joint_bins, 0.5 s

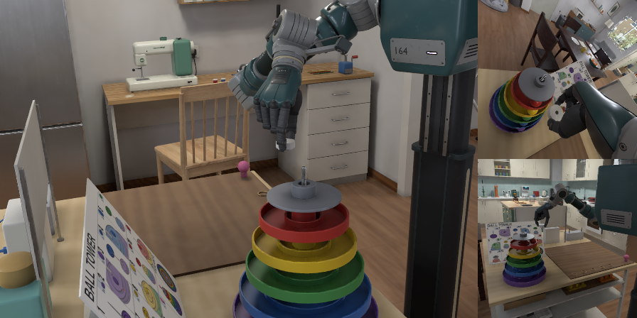R joints 50 30 -47 120 40 -92 38, 508 -12 324, 1 1 -100, 91 41 2, 17, tips 16 25 124, 16 68 125, 6 45 63, -10 43 56, -22 42 51. Torso joints 793. Base. Camera 1191 636 616, -62 -71 -33, -74 67 -5

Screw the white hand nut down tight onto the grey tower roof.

155 88 116 69 145 149 80 6 128 128 128 128 128 128 128 128 128 128 128 128 128 128 128 128 128 128 128
